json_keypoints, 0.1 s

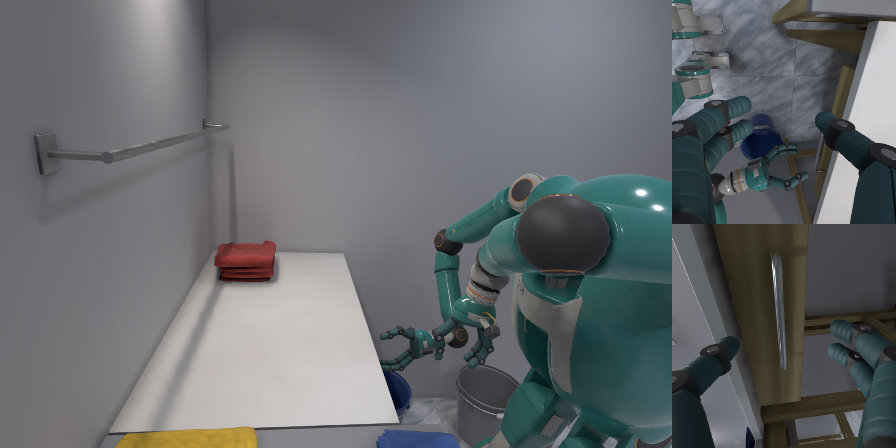R 374 -258 697, 98 14 -10, -10 -1 -99, 79, tips 0 -49 145, 12 48 147, -12 48 147. L 301 2 871, 17 -6 -98, 98 -4 17, 55, tips 0 37 146, 12 -36 147, -12 -36 147. Base. Camera 668 642 1356, -13 -95 -29, -99 12 6
{"right": {"points": [256.2, -274.6, 709.4, 379.5, -257.4, 746.5, 369.3, -258.1, 647.8], "thumb": [0.0, -48.6, 145.4], "index": [11.5, 47.8, 146.6], "middle": [-11.5, 47.8, 146.6]}, "left": {"points": [281.3, 9.9, 989.4, 338.6, 0.8, 877.8, 264.3, 3.4, 864.9], "thumb": [0.0, 36.7, 145.9], "index": [11.5, -36.1, 146.8], "middle": [-11.5, -35.7, 146.7]}, "base": [0.0, 0.0, 0.000]}

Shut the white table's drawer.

{"right": {"points": [229.0, -278.0, 719.3, 353.9, -259.9, 750.8, 338.8, -260.1, 652.0], "thumb": [0.0, -48.9, 145.4], "index": [11.5, 48.2, 146.6], "middle": [-11.5, 47.9, 146.5]}, "left": {"points": [281.4, 9.8, 989.8, 338.7, 0.8, 878.2, 264.6, 3.4, 865.3], "thumb": [0.0, 36.6, 145.9], "index": [11.5, -36.7, 146.9], "middle": [-11.5, -36.0, 146.8]}}
